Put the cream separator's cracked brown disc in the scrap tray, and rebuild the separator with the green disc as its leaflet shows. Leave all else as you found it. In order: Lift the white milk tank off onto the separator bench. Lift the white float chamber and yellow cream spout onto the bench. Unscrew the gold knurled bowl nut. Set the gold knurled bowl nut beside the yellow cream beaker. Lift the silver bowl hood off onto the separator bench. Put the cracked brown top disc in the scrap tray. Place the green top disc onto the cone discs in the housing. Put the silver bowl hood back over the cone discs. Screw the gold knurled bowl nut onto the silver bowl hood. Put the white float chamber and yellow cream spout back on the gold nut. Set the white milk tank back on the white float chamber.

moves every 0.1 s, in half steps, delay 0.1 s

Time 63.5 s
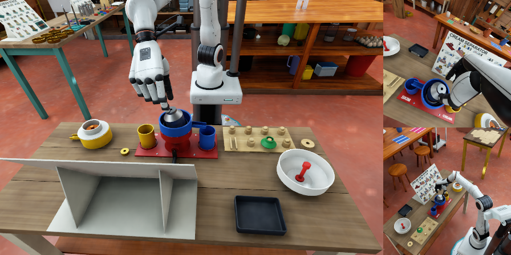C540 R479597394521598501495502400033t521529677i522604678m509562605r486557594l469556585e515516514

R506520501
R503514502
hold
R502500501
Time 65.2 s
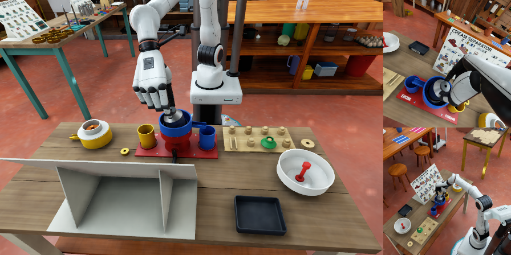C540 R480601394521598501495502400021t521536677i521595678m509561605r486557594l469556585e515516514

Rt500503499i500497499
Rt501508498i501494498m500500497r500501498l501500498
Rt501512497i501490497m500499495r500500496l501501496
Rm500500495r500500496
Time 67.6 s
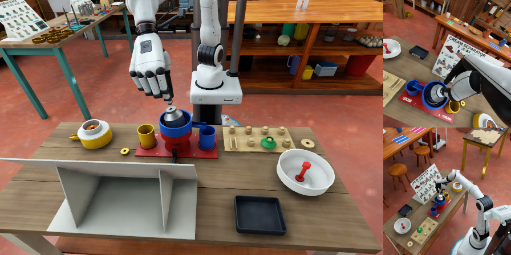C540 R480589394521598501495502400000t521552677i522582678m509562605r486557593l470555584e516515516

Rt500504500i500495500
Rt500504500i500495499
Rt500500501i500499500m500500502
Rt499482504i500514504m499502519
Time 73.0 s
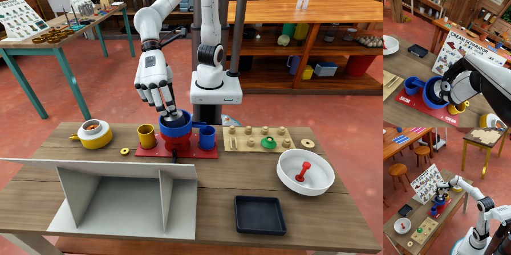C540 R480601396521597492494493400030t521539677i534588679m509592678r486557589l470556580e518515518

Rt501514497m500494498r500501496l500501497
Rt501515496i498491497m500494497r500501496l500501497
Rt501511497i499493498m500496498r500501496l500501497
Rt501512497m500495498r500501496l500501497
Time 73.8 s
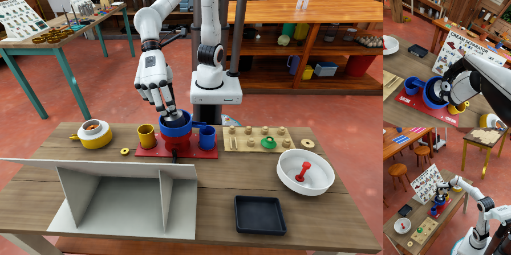C540 R480601396521597492494493400029t521539677i534587678m508592678r486559580l469559573e518515518

R499482502t501514497i499491498m500494498
R500478500t501516496i499491497
R500480500t501511498i499493498m500496499
R502482501
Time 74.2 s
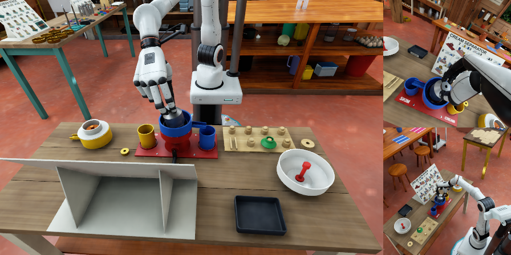C540 R480598396521597492494493400029t520539677i535586678m508592678r485561580l469559572e518515519

R501488503t502513497m500495498
R499492502t503514497i498493498m500494498
Rt503516496i498492497m500493497
hold
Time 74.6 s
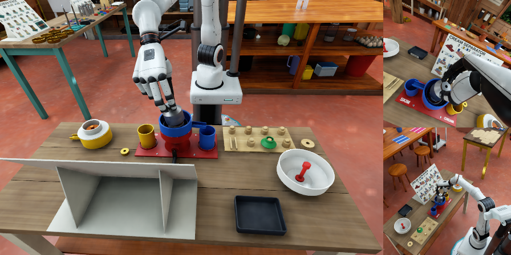C540 R480596396521597492494493400029t521540677i534587678m508592678r485561580l469559572e518515519

hold
R502490501
R502476501
R502456501
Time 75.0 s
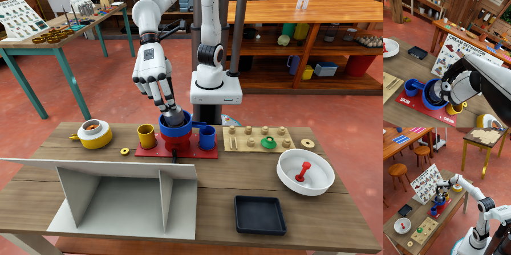C540 R480595396521597492494493400029t521540677i534587678m508592678r485561580l469559572e519515520

R502440501
R505432499
R511434493502500501500
R527456481502500504500
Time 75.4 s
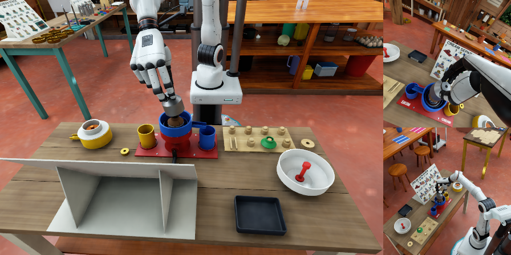C540 R481582395521597492494493400029t521540677i534587678m508592678r485561580l469559572e520514521

R545482467501500505500
R564508454500500507500
R574528446499500509500
R574548446499500509500
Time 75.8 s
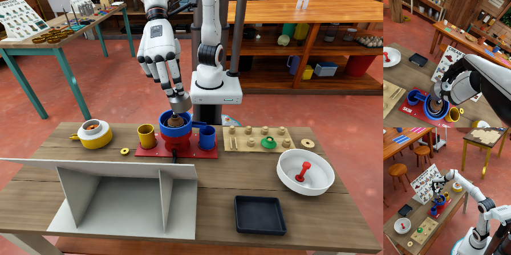C540 R492580387516598494494495400029t521540677i534587678m508592678r485561580l469559572e520515519

R569562450499500509500
R567572454499500509500
R564576454498500508500
R562576455498500508500
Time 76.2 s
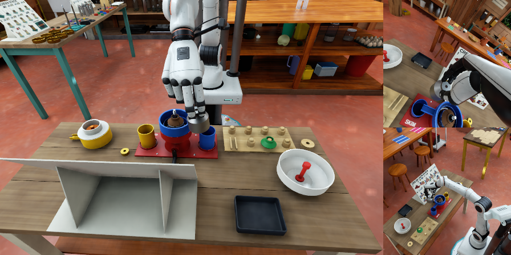C540 R507594376509599495495496400029t521540677i534587678m508592678r485561580l469559572e520516511

R561578457498500508500
R562578458498500508500
R559576459499500506500
R552572463499500506500
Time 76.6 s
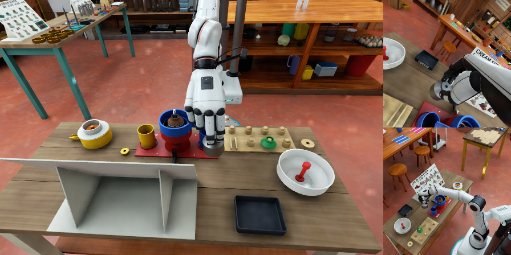C540 R520611366503600496495496400029t521540677i534587678m508592678r485561580l469559572e522519499

R540568472
R523556485496500502500
R507546497
R499532502
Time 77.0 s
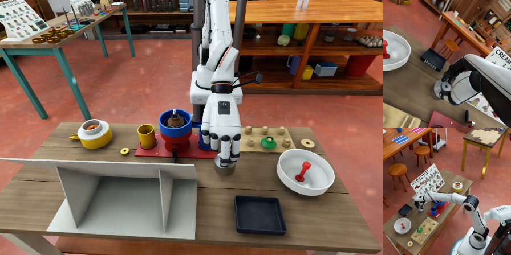C540 R527625360500600495495495400028t521540677i534587678m508592678r485561580l469559572e524522492

R496520502
hold
hold
Rt501512497i499494498m500495498
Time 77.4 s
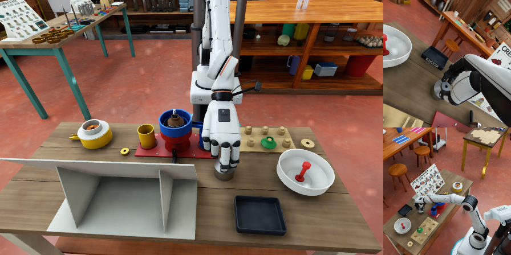C540 R527629360500600494495494400029t521540677i534587678m508592677r485561580l469559572e524522491

Rt500504499i500498499m500498499
R499498502t500499500i500501500m500501500
R499494502t500499500i500501500
R499484502t500498500i499502500m500502500
R498470503t500498500i500502500m500502500
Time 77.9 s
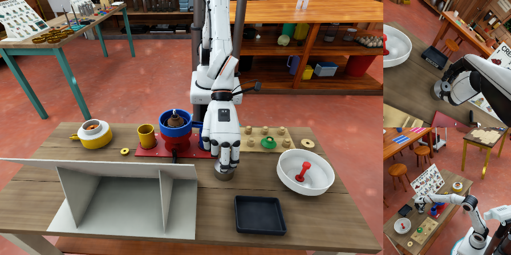C540 R527628360500600495495495400032t521538677i535589678m508593677r485561580l469559572e523522491

R492448509t500495500i500507500m500506500r500499502l500499502
R482432515t500491500i500514500m500510500r501496505l500500504
R461426530503500499500t500494500m500508500r500497509l501497507
R442434547i499507500m501503501r500499506l501499504
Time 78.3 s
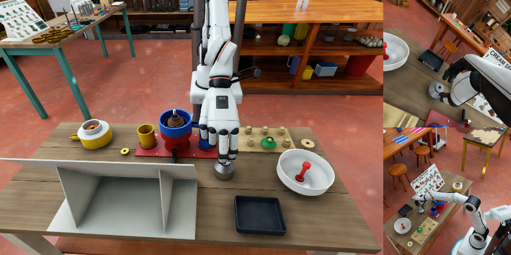C540 R523615364500600495495495400051t521530677i534602678m508603677r486557585l469558577e523519499

R430440556503500499500r500500504l501498506
R425442560504500500500r500500503l501498504
R425444560r500499504l501498504
R425444560504500500500r500500503l500500502
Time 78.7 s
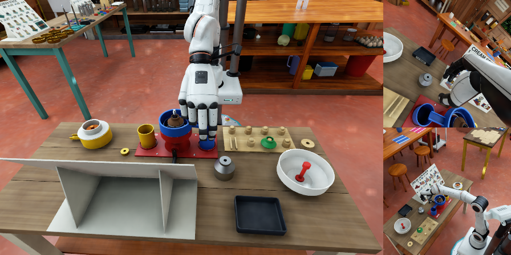C540 R507602376501600496495496400052t521530677i533603678m509603678r486557591l470555583e521516512

R425446560506500501500r500500503l500500502
R425452560
R430462556
R438476549504500500500
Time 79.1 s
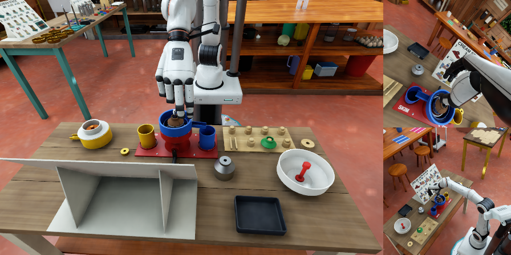C540 R491592389500600497495497400052t521530677i533603678m509603678r486557593l469555585e521514521

R451496539
R464510525504502500500
R480518514
R493518508503500502500
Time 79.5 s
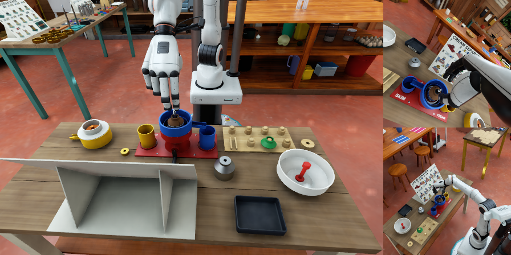C540 R483593395501600499494499400052t521530677i533603678m509603678r486557593l469555585e521514523

hold
R500504500
R500500500
hold
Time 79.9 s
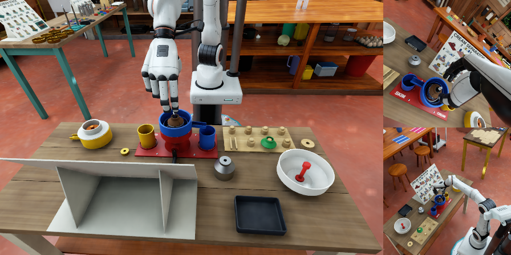C540 R483594395500600500495500400052t521530677i533603678m509603678r486557593l469555585e521514522

hold
R499508502t501502500i500499500m500498500
R499518502t501507499i500497500m500496499r500500499l501500499
R499536502t501502500i500499500m500498500r500500501l501500500
R500546500t500507499i500496499m500496499r500500499l501501498
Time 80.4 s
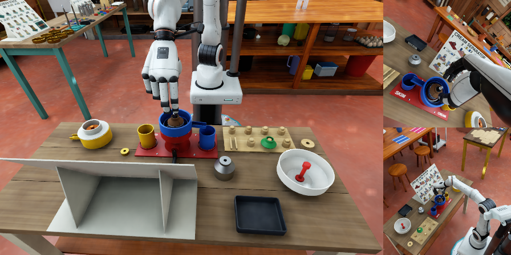C540 R483597395500600500495500400046t522534676i533601678m509600678r486557593l470555584e521514521

R502548501t500499500i500499500m500501500r500500501l500500501
R502538501
R499528502l500500501
R499516502
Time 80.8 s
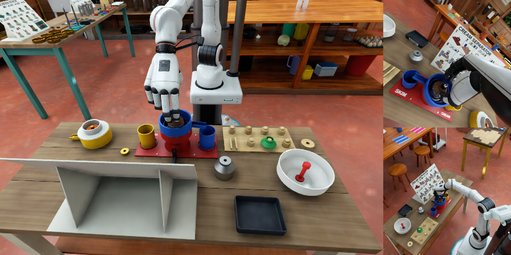C540 R483607395500600500495500400045t522534676i533600678m509600678r486557594l470555585e520515519

R499506502
hold
hold
Rt500504500i500495500m500495500
hold
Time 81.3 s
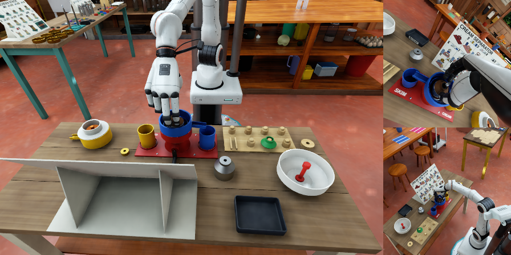C540 R483609395500600500495500400046t521533676i533600678m509600678r486557594l470556585e520515519

Rt500504500i500495500m500495500
Rt500503500i500495500m500495500
Rt500503500i500495500m500495500
Rt500503500i500495500m500495500
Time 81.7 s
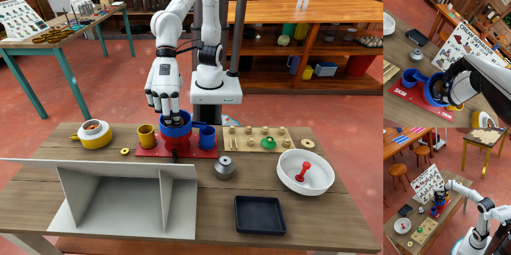C540 R483609395500600500495500400034t522538676i534593678m509593678r486557594l470556585e520515519

Rt500503500i500495500m500495500
Rt499503500i500495500m500495500
Rt499504500i500494500m500499500
R502500501t500501500i500499500m500499500
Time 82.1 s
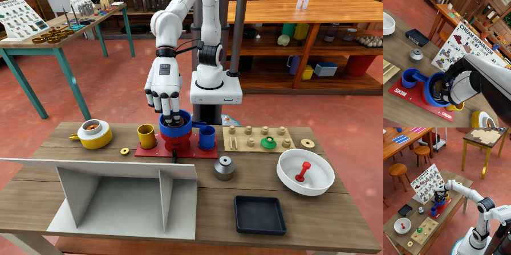C540 R483608395500600500495500400026t521540677i534588678m509588678r486557594l470556585e520515519

Rt501505499i500498499m500498499r500501498l500500498
Rt502509498i499497498m499496498r500500496l501500496
Ri499496498r500500496l501501496
Rt501509498i499495499m500495499r500500496l501501496
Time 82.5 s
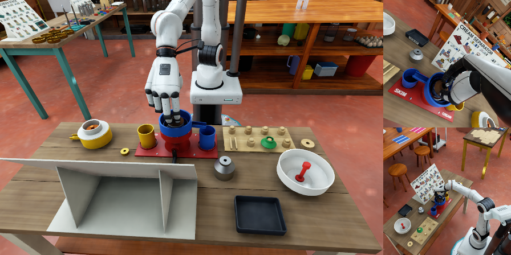C540 R483608395500600500494500400025t522542677i534587678m509587678r486557591l470556582e520515519

Ri499494499r500500496l501501496
Rr500500496
Rr500501496l500501497
Rt501509498r500501496l500501497
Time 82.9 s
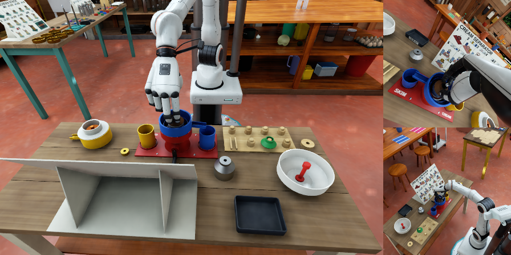C540 R483608395500600500494500400024t522542676i534587678m509587678r486557587l470557578e520515519

hold
R499500502r499501496l500501497
R499498502
R501494503
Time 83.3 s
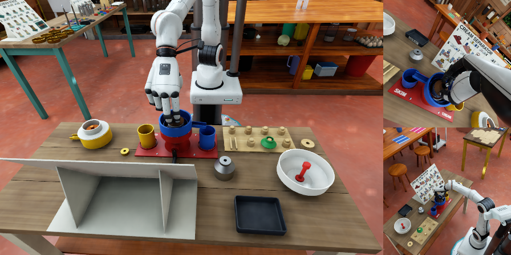C540 R483608395500600500495500400024t521542676i534587678m509586678r486558582l470558574e520515519

R502488501r500502499l500501499
R500482500
R499478502
R499480502r499502499
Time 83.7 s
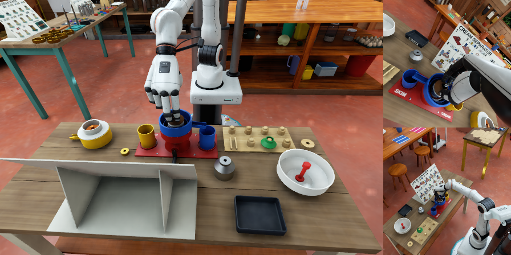C540 R483606395500600500494500400023t521542676i534587679m509586678r486560580l469560572e520515520

R500486500
R500492500
hold
hold
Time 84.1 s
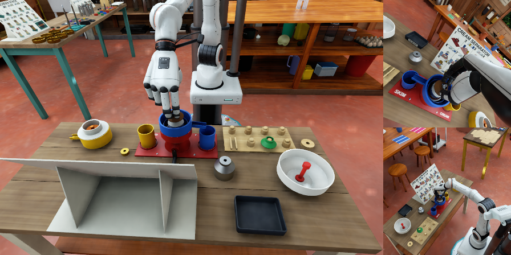C540 R483603395500600500495500400023t521542676i534587679m509586678r485561580l469560572e521514521

R501488503
R501476503
R500456500
R501444498
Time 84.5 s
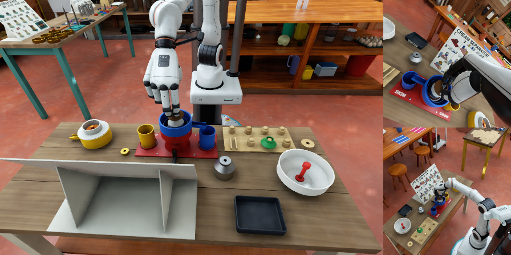C540 R483600395500600500495500400023t521542676i534587679m509586678r485561580l469560572e521514522

R511442490
R521456480
R535482460
R550504444
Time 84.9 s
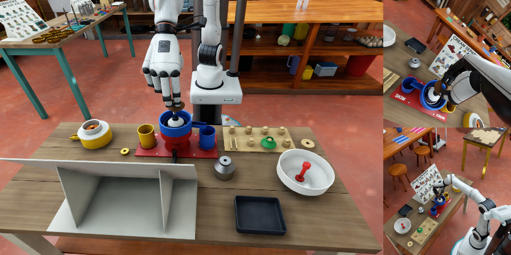C540 R486589392500600500494500400023t521542676i534587679m509586678r485561580l469560572e521515520

R560522434
R567528426t503509498i499494498
R568532424
R571534424
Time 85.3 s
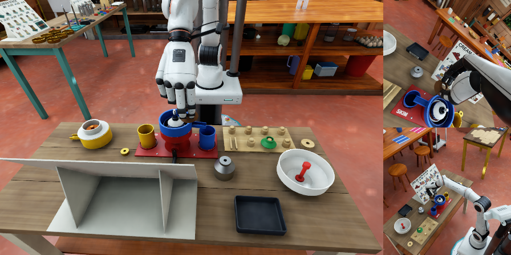C540 R499594376500600501495501400023t522542676i534587678m509585678r485561580l469560572e519517507

R571536424
R571536424
R568534424
R568534424
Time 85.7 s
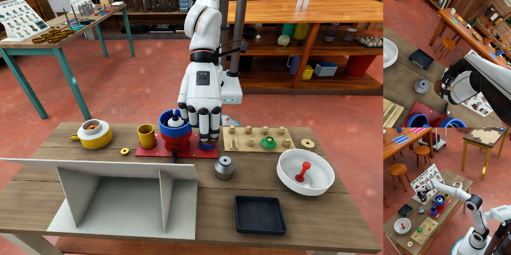C540 R515602359500600502495502400023t522542676i534587678m509585678r485561580l469560572e521522492

R568538424
R567542426
R565546429
R562550430
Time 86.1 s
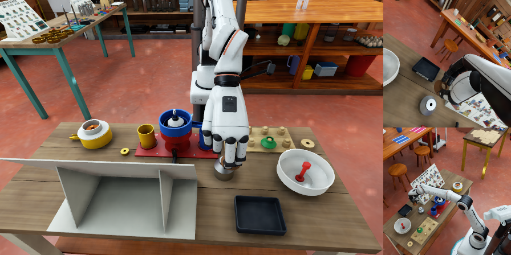C540 R530611342500600502495502400023t523542676i534587678m509585678r485561580l469560572e525531476

R559552432
R555550439
R543540451t500509498i499493498m500499499
R534530462
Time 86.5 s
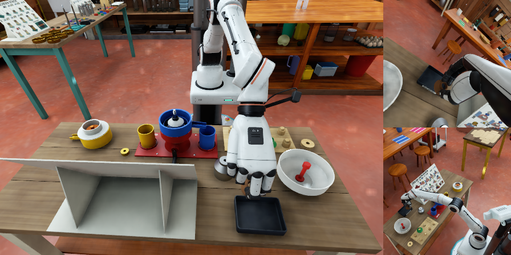C540 R543623328500600502495502400023t523542676i534587678m509585678r485561580l469560572e530543462

R520518475
R511510486
R504502493
hold
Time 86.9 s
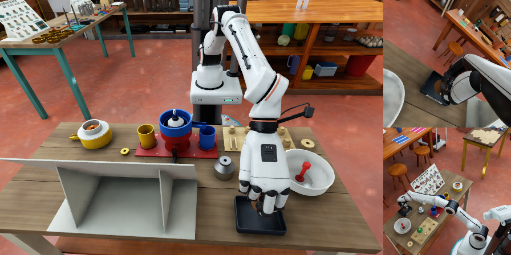C540 R547627323500600501495501400023t521542676i534587678m509586678r485561580l469560572e532548458

hold
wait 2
R499498502
Rt503508498
R504504498
